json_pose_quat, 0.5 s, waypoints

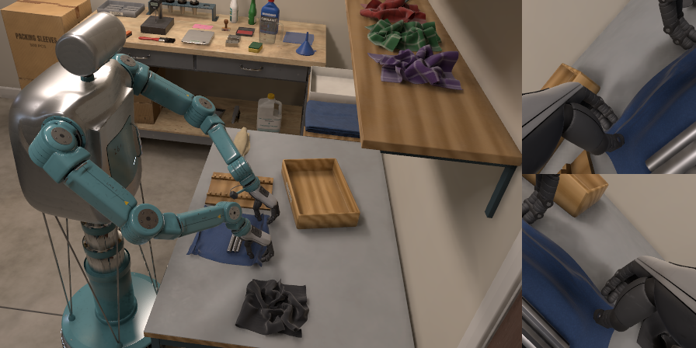R 592 -91 815, 0 0 -100, 100 7 0, 23, tips 15 27 124, 21 66 125, 4 63 125. L 592 94 815, 0 0 -100, -100 6 0, 19, tips 15 -28 124, 21 -63 126, 4 -63 126. Base. Camera 673 -1177 1960, -7 80 -59, 99 13 6
{"right": {"position": [0.592, -0.091, 0.815], "rotation": [0.000, 0.680, 0.733, 0.000], "gripper": 0.023, "thumb": [0.015, 0.027, 0.124], "index": [0.021, 0.066, 0.125], "middle": [0.004, 0.063, 0.125]}, "left": {"position": [0.592, 0.094, 0.815], "rotation": [0.001, 0.684, -0.729, -0.001], "gripper": 0.019, "thumb": [0.015, -0.028, 0.124], "index": [0.021, -0.063, 0.126], "middle": [0.004, -0.063, 0.126]}, "base": [0.000, 0.000, 0.000]}

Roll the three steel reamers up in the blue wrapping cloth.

{"right": {"position": [0.584, -0.093, 0.812], "rotation": [-0.005, 0.680, 0.733, -0.004], "gripper": 0.009, "thumb": [0.015, 0.033, 0.124], "index": [0.021, 0.057, 0.125], "middle": [0.004, 0.053, 0.125]}, "left": {"position": [0.584, 0.095, 0.812], "rotation": [0.003, 0.684, -0.729, -0.004], "gripper": 0.000, "thumb": [0.015, -0.037, 0.124], "index": [0.021, -0.051, 0.126], "middle": [0.004, -0.051, 0.126]}}
